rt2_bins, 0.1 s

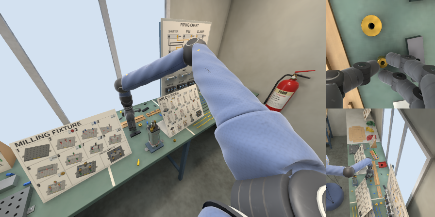R 802 -129 25, 0 0 -100, -99 14 0, 3, tips 0 -13 175, 15 17 178, -15 7 176. Base. Camera 136 -46 633, 73 -39 -57, -47 -88 0

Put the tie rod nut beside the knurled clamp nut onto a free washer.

0 127 127 139 128 128 126 255 128 128 128 128 127 128 128 128 128 128 128 128
